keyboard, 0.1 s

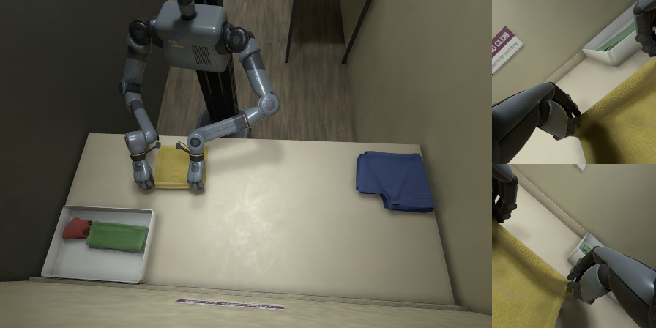R -483 1130 382, 2 98 -19, 6 -19 -98, 0, tips 18 42 121, 25 59 125, 6 58 124, -13 51 121. L -272 1132 377, -1 98 -19, 7 19 98, 0, tips 18 -42 121, 25 -60 125, 6 -58 124, -13 -52 121. Base. Camera 1196, -3 92 39, 100 4 0

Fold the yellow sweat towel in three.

R> w8 k1 L> w7 k2 x1
